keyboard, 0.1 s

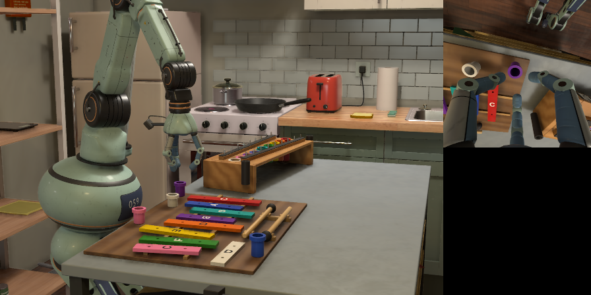R -115 385 1782, 1 100 1, 60 -1 80, 46, tips 0 -31 146, 27 15 147, -26 15 146. Base. Camera 483, 0 19 98, 100 1 0

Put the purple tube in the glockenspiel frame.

> a2 f2 s1
